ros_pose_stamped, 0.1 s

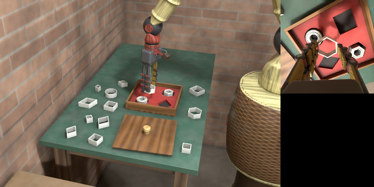R 571 -54 894, 0 0 -100, -29 -96 0, 48. Base. Camera 154 1202 1601, 30 -81 -50, -93 -36 2
pose: {position: {x: 0.5713, y: -0.0537, z: 0.8938}, orientation: {x: -0.989, y: 0.147, z: -0.002, w: 0.000}}
gripper: {position: 0.0481}
base: {forward: 0.0000, left: 0.0000, turn_left: 0.000}

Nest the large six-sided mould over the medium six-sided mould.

pose: {position: {x: 0.5370, y: -0.0940, z: 0.8909}, orientation: {x: -0.985, y: 0.174, z: 0.000, w: -0.001}}
gripper: {position: 0.0405}
base: {forward: 0.0002, left: 0.0000, turn_left: 0.000}
